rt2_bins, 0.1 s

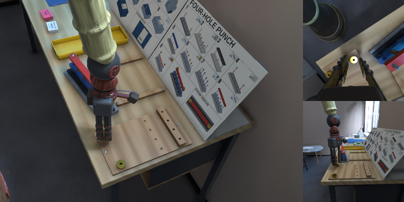R 506 133 41, -1 0 -100, 56 83 0, 37. Camera 264 -408 869, 39 52 -76, 85 -51 9

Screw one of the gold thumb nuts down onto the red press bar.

0 128 128 124 128 128 128 183
